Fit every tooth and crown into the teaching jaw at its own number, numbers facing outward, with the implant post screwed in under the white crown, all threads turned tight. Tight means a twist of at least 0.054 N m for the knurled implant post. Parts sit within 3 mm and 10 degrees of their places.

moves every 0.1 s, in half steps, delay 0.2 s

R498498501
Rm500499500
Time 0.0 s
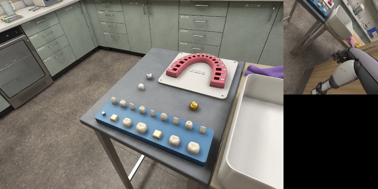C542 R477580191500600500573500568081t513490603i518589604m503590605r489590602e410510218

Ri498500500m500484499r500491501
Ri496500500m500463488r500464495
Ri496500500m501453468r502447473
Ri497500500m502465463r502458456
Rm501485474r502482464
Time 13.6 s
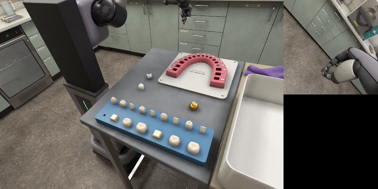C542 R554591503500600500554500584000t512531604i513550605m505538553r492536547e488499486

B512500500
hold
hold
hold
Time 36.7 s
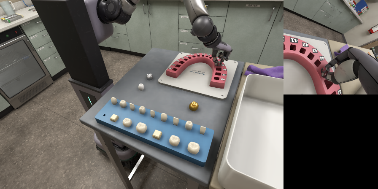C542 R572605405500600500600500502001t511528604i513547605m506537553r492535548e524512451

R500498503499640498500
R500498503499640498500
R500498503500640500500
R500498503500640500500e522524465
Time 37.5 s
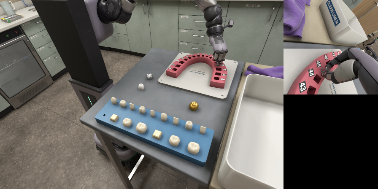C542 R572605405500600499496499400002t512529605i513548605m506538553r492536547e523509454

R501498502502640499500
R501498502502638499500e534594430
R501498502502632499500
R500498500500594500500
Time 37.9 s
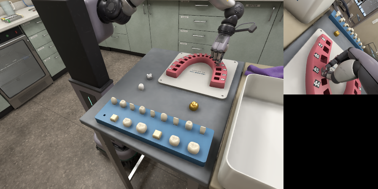C542 R572605405500600499424500435001t513530604i513549606m506538553r492536547e530522448

R500498500500550500500
hold
R498498501
hold
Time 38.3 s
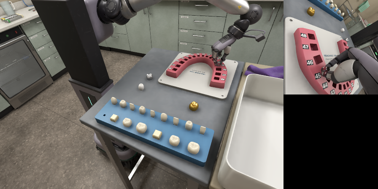C542 R572605405500600499401500489001t513530604i513549606m506538553r492536547e533533439

R498498501500500500500
R498496501t501507498i501492498
Rt501500500i500499500
R498496501t500498500i500501500
R498496501t500497500i500502500
R498496501500478500500t500497499i500503499
R498498501500436500500t500495500i499506499m500500502r500499502
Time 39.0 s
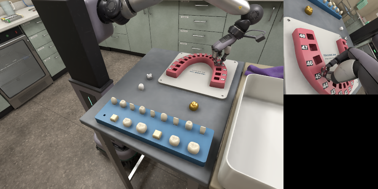C542 R572605405500600499400500491004t513528605i513551606m506538553r492536547e533533438

R498498501500398500500t500496500i500504499m500497504r500499504e486436554
R497496502500376500500m500500504r500498505
R497496502498368501500m500498504r500499505e467418555
R497496502498368501500m500500506r500500505
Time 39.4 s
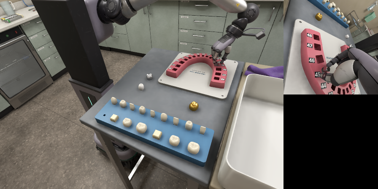C542 R572605405500600500407500464010t513524604i513556605m506537554r492535549e532528443

R498498501498366501500r500500503
R498498501500368500500r500500502e459434531
R498498501500368500500
R498498504500368500500
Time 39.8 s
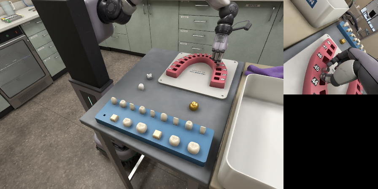C542 R572605405500600499458499409011t513523604i513556605m506536561r492534555e526515452

R498498504500366500500
R499498506500368500500
R499498506500368500500e510514532
R498498504500368500500
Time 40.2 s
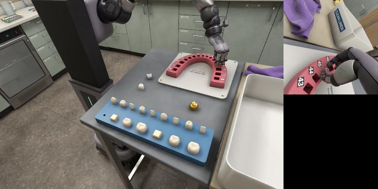C542 R572604404500600499533499406011t513523604i513556605m506536562r492534555e520506456

R498498504501368502500
R497498502501368502500
R498498501502368499500
R498498501502366499500
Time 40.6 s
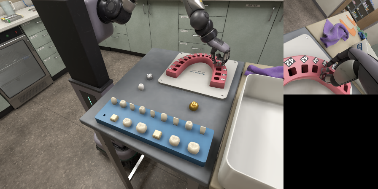C542 R572604405500600499590499455011t513523604i513556605m506536562r492534555e522509459

R498500501502366499500
R498500501500368500500
R497500502501368502500
R497498502501368502500e516560435
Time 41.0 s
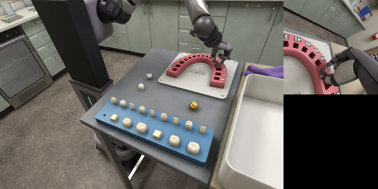C542 R572604405501600499595500531011t513523604i513556605m506536562r492534555e526514447

R497498502501368502500
R497498500500368500500
R497498500500368500500
R498498501498368501500
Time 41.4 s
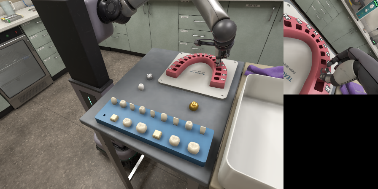C542 R572604405501600499546500589011t513523604i513556605m506536562r492534555e529523437

R497498502498368501500
R498498501498368501500
R498498501501392502500e504548488
R498498501501434502500
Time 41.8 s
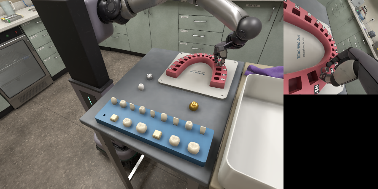C542 R572605405501600499471501596011t513523604i513556605m506536562r492534555e531535431

hold
R497498500500492500500
hold
R498498501
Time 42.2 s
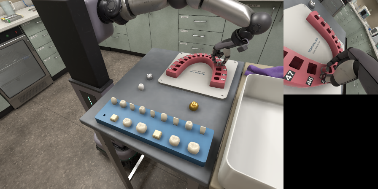C542 R572605405500600500430500572011t513523604i513556605m506536562r492534555e532541430

hold
Rt500504500i500497500
R498498504t500505500
R498500504499500498500i500496500
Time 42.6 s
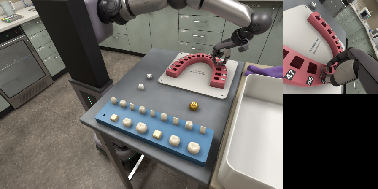C542 R572605405500600500430500571011t513523604i513556605m506536562r492534555e532541430

Rt500504500i500496500
Rt500504500i500496500
Rt499504500i500496500
R497498502500508500500t499500500i500498500
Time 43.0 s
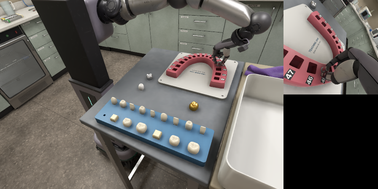C542 R572605405501600500430501571003t513528605i513551605m506536562r492534555e532540430

R497500502500544500500t500505498i501495498
R497500502500584500500t502511496i502490496m500500498r500500498
R497500502502616499500t502515494i502488495m500500497
R498498501502630499500r500500497
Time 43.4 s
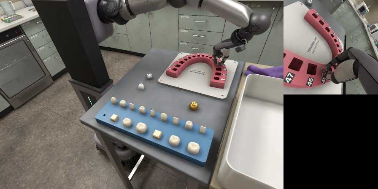C542 R572605405500600499439501579002t512529605i513549605m506536562r492534555e532540430

R497496502502634499500m500500497e486434522
R497496502500636500500t504514495r500500498
R497496502500636500500m500500497r500500498
R497496502500636500500e483432546
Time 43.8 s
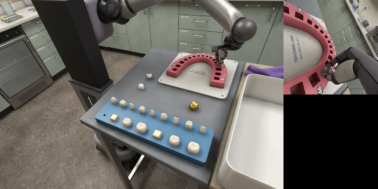C542 R572605405501600500508500600000t511529604i513548604m506536558r492534552e530531432

R498496504500634497500t505515495m500500497r500500498
R498496504500634497500
R498498504502634499500t506515495m500500498r500500498
R498498504500634500500e480454573
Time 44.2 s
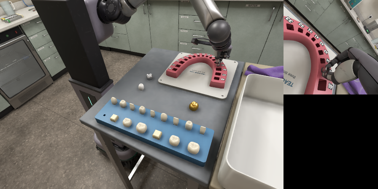C542 R572605405501600500576499565000t511529604i513548604m506536555r492534550e528520439

R499498506500636500500
R497496507500636500500t505514495m500501499r500501499
R497498507500634500500
R499498506500634500500
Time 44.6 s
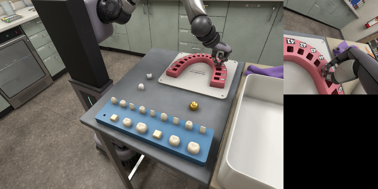C542 R572605404501600499600499493001t512529604i513548604m506536554r492534548e524512451

R499498506499634498500
R501496504499634498500t506515495i502490497r500501499
R502496506499634498500
R502496506502634499500
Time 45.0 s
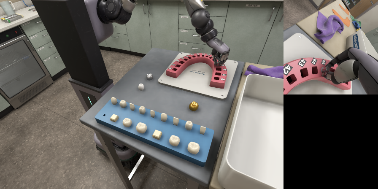C542 R572605404500600499566499425001t512529604i513548604m506537553r492535548e521508459

R502498506502634499500
R502498506502634499500
R503498505502634499500e544564472
R503498505502634499500
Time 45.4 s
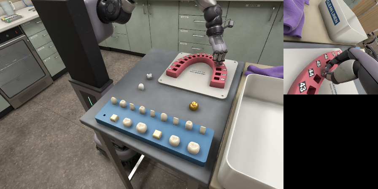C542 R571605405501600499495499400001t512529604i514548605m506537553r492536547e522509455

R502498503502634499500e543580446
R502498503502634499500
R501498502502634499500
R500498500500628500500
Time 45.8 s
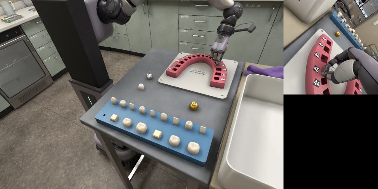C542 R571605405501600499426500433001t512530604i514549605m506537553r492536547e529520450

R500498500501592502500
hold
hold
hold
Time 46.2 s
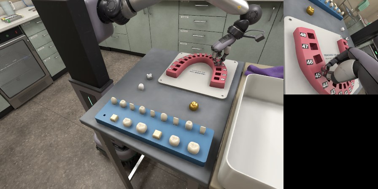C542 R572605405500600499400500492000t513530604i514550605m506537553r492536547e533533440

hold
R499496498t504510497i501491497
Rt501503499i500497499
R499494498499500498500t500499500i500501500
R497496500499494498500t500498500i500502500
R498496501499458498500t500497500i500503500e497472519
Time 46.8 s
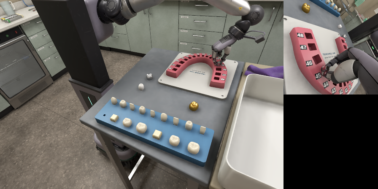C542 R572605405500600500400500496001t513530604i514550605m506537553r492536547e533534438

R498498501500416500500t500496500i500504500
R498498504500384500500i500503500m500500501r500500501
R497496502498370501500t500497500i499502500m500499505r500499504
R497496502498368501500r500499504e467420557
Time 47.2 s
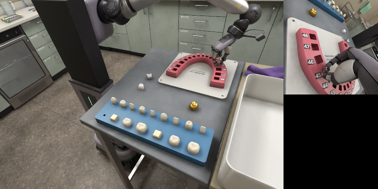C542 R572605405501600499403500477006t513527604i514554605m506537553r492536547e533530441

R498496501498368501500m499500505r500499505
R498498501498368501500t500499500m499500505r500499504
R498496501498366501500r500499504e459436529
R498498504498366501500m500500502
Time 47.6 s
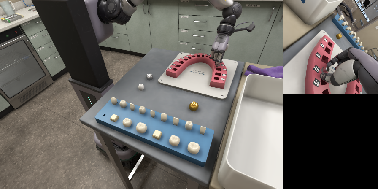C542 R572605405501600499445500416010t513524604i513556605m506536558r492535551e528517452

R498498504500366500500m500500501
R498500504500368500500
R498498504500368500500m500500501
R498498504501368502500
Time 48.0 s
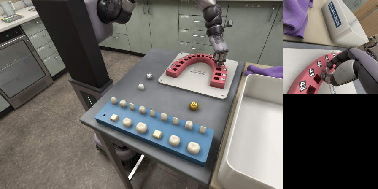C542 R572605405500600498519498402010t513523604i513556606m505536561r492534555e522508457

R499498506501368502500e519524499
R498498504501368502500
R498498504500368500500
R498498501502368499500
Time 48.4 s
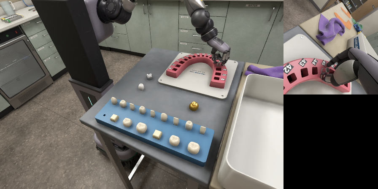C542 R572605405500600499582499443010t513523604i513556606m505536562r492534555e521508459

R498500501502368499500
R498500501502368499500
R498500501500366500500
R497498502500366500500
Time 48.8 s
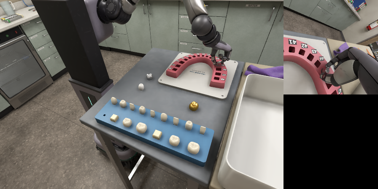C542 R572605405501600499599500516010t513523604i513556606m505536562r492534555e525513450

R496498501500368503500e516560435
R496498501500368503500
R498498501501368502500
R498498501500368500500
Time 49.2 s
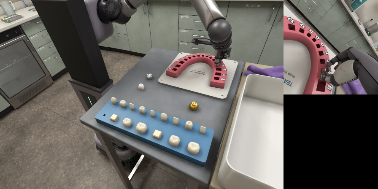C542 R572605405501600499559500581010t513523604i513556606m505536562r492534555e528522439

R498498501500368500500
R497498502498370501500
R498498501498376501500
R498498501498412501500
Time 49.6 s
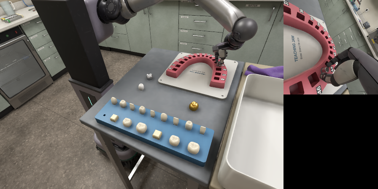C542 R572605405501600500485500599010t513523604i513556606m505536562r492534555e531533432

hold
R498498501500484500500
hold
R497498502
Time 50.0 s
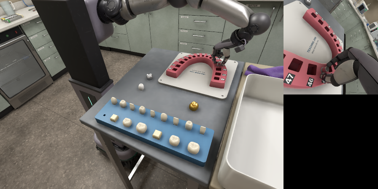C542 R572605405501600499435501576010t513523604i513556606m505536562r492534555e532540431

R497498502
hold
hold
R498500501t500504500i500495500
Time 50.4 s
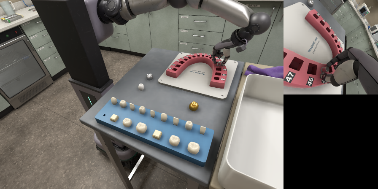C542 R572605405501600500433501575010t513523604i513556606m505536562r492534555e532540431

R498500501501500502500
Rt500504500i500494500
Rt500504500i501494500
Rt500504500i501497500
R497500502500508500500t500504500i500499499
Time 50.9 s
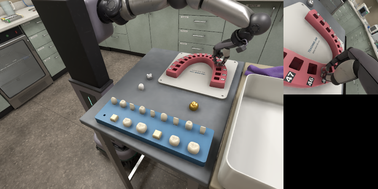C542 R572605405500600500433500575004t513527604i513551606m505536562r492534555e532541430

R498500501500544500500t500504499i501492498e492486489
R497500502500584500500t501509497i502487496m500500498r500500498
R497498502500616500500t502513495i503483494m500500497
R497498500500630500500t502514495r500500497
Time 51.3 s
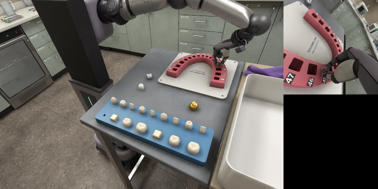C542 R572605405500600500438500579002t513529605i513550606m505536562r492534555e532541430

R497498500500634500500i502486494m500500497e487432524
R497498500499636498500t504514495r500500498
R497498500499634498500m500500497r500500498
R497498500500634500500
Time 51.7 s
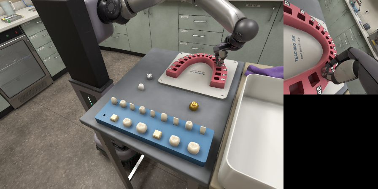C542 R572605405500600500503500600001t511529604i515547606m505536559r492534552e530531432

R497498502500634500500t505514495i501487495m500500497r500500498e482438554
R497498502500634500500
R497498502500634500500m500500498r500501498
R497498502500634500500
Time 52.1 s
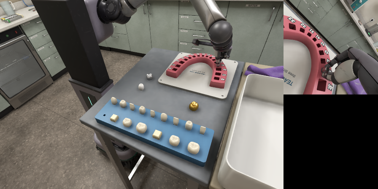C542 R572605405501600500573499569001t511529604i514547605m505536556r492534550e528520440

R498498504500634500500
R496498505500634500500t505515495m500501499r500501499e483472578
R496498505500634500500
R497498507500634500500
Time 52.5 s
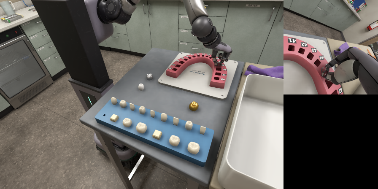C542 R572605404501600500600499498001t512529604i513547606m505537554r492535548e525512452

R499498506498634501500
R501498504498634501500
R501498504500634500500
R502498506500632500500
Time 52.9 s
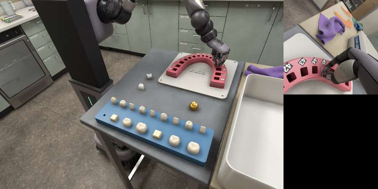C542 R572605404501600500569500428001t513529604i513548606m505538553r492535547e521507459

R502498506500632500500e530542474
R502498506500632500500
R503498505500634500500
R503498505502634499500e545576459
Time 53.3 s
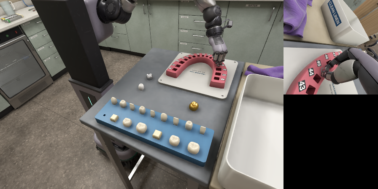C542 R571605404501600499499499400002t513528604i513547606m505538553r492535547e523509454

R503498505502634499500
R504498502502634499500
R503498500502634499500
R503498500502626499500e516586425
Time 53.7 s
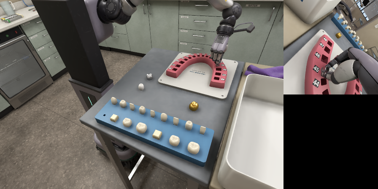C542 R571605405500600499429500430001t513529604i513548606m505538553r492535547e529520448

R503498500500590500500
hold
R500498500500516500500
hold
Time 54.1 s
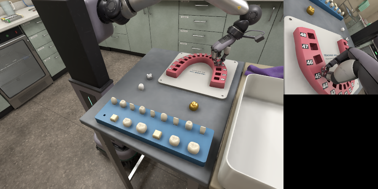C542 R572605405500600500400500494001t513529604i513548606m505538553r492535547e533533438

Rt504513495i502488495m500500499r499501499
Rt504514495i502487495
hold
R500498500t503509497i501491497
Rt501503499i500497499
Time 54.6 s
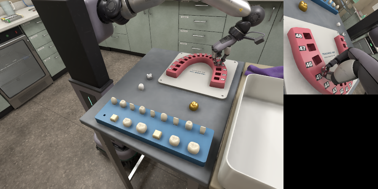C542 R572605405500600500400500501002t512529604i513549606m505538553r491536547e533535436

R500496500t500499500i500501500
Rt500498500i500502500
R498496501500494500500t500496500i500502499
R498498501500458500500t500495500i499503499
R497498502500418500500i499505499m500498503r501499504
R498496504500386500500m500499506e486426561
